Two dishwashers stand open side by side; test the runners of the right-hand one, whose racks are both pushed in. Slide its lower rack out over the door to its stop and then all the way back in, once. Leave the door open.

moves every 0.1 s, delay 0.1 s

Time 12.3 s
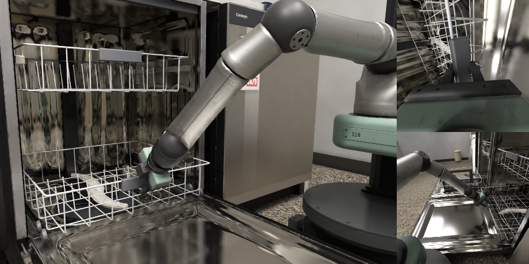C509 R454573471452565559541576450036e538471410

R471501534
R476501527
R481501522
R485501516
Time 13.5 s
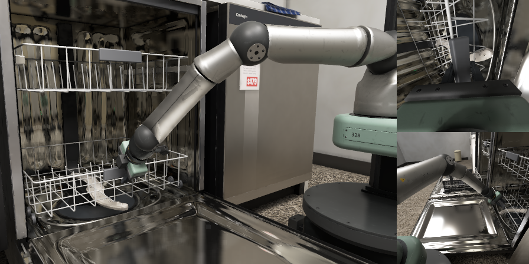C509 R438573491452565559541576450036e530476432

hold
hold
R500500500500500500500
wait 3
R500500500500500500525
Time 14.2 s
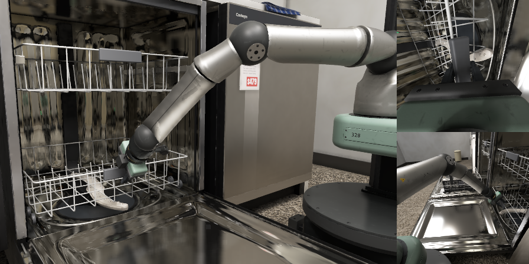C509 R438573491453565559542576450036e530475433

hold
hold
hold
R501498499501500501518
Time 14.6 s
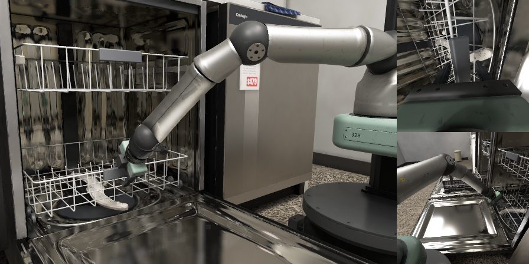C509 R438573491452565559542576450061e530475432

R504493495
R509487488500500501503
R516480480
R521477473500500500504
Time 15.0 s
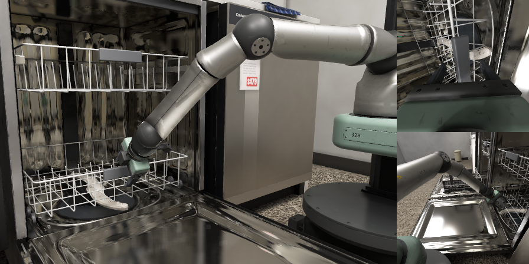C509 R441569487451564559540577450082e532473427

R525475469
R526477467
R524482470
R520488477
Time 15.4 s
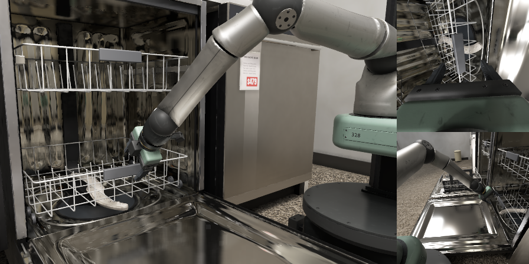C509 R452559474451564559540577450086e539461411

R514493484
R508496491500500499503
R503498496
R500499499500500500500
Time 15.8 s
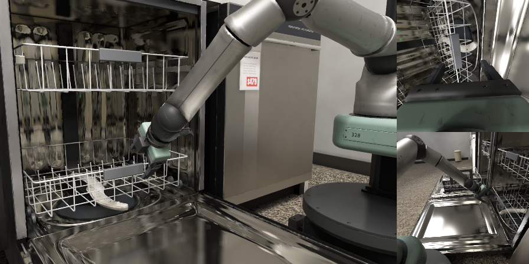C509 R457556467452565559541576450089e545455404

hold
hold
hold
hold
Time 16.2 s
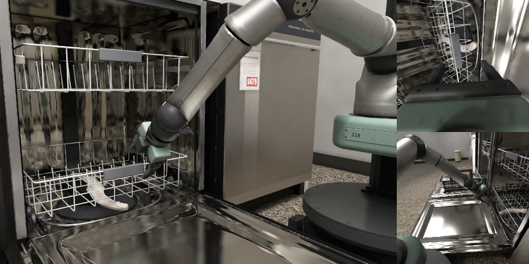C509 R457556468451564559541576450089e545456403

hold
hold
hold
hold
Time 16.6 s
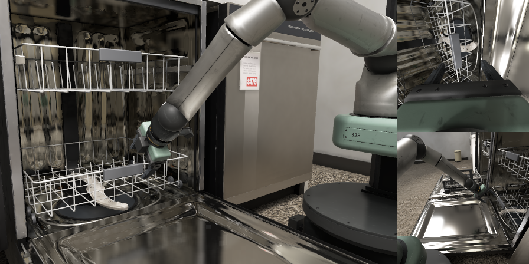C509 R457556468451564559541576450089e545456403

hold
hold
hold
hold
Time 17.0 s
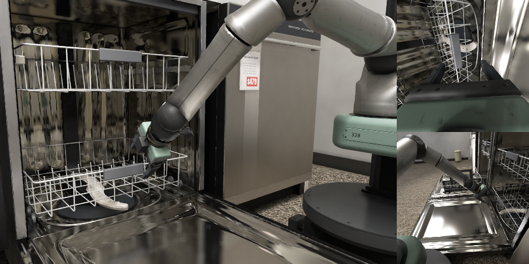C509 R457556468451564559541576450089e545456403

done
